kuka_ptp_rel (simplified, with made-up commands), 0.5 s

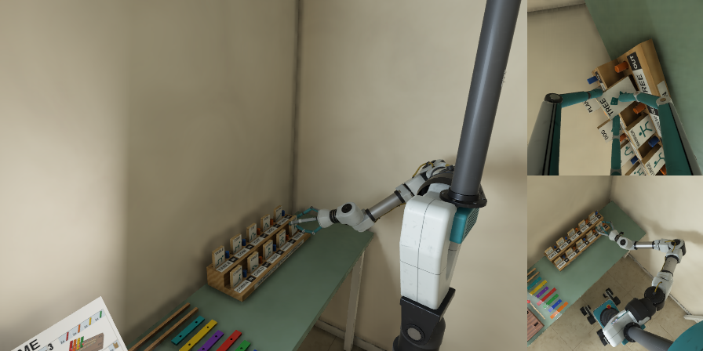R joints 62 69 -106 100 -35 -31 -5, 672 -333 96, 89 11 -45, -36 77 -53, 45, tips 0 -34 199, 13 7 195, -31 21 199. Torso joints 392. Base. Camera -147 762 847, 64 -68 -35, -73 -68 0

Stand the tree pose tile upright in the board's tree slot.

PTP_REL {A1 -0.30, A2 -0.19, A3 0.20, A4 -0.33, A5 -0.79, A6 -0.25, A7 0.77}
GRIP(29.8)
